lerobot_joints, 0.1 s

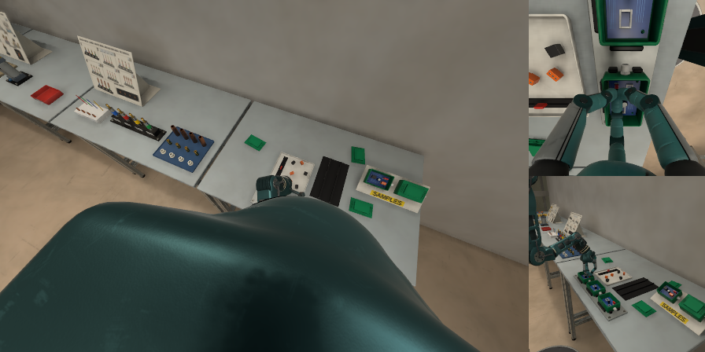R joints -28 -8 109 -33 -78 -123, 365 83 61, 0 0 -100, -88 48 0, 0, tips 0 -8 153, 7 4 154, -8 5 153. Torso joints 836. Base. Camera 86 26 859, 39 19 -90, 43 -90 0
{"j1.pos": -27.8, "j2.pos": -7.8, "j3.pos": 108.7, "j4.pos": -33.3, "j5.pos": -78.1, "j6.pos": -123.2, "grip.pos": 0, "thumb_x.pos": 0.0, "thumb_y.pos": -7.8, "thumb_z.pos": 153.5, "index_x.pos": 7.3, "index_y.pos": 4.2, "index_z.pos": 153.8, "middle_x.pos": -7.8, "middle_y.pos": 4.5, "middle_z.pos": 153.4, "t1.pos": 835.5, "forward.pos": 0.0, "left.pos": 0.0, "turn_left.pos": 0.0}

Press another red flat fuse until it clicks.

{"j1.pos": -27.8, "j2.pos": -7.8, "j3.pos": 106.5, "j4.pos": -33.6, "j5.pos": -76.3, "j6.pos": -122.0, "grip.pos": 0, "thumb_x.pos": 0.0, "thumb_y.pos": -2.8, "thumb_z.pos": 150.5, "index_x.pos": 0.3, "index_y.pos": 0.2, "index_z.pos": 149.8, "middle_x.pos": -0.8, "middle_y.pos": 0.5, "middle_z.pos": 149.4, "t1.pos": 835.5, "forward.pos": -0.1, "left.pos": 0.0, "turn_left.pos": 0.0}
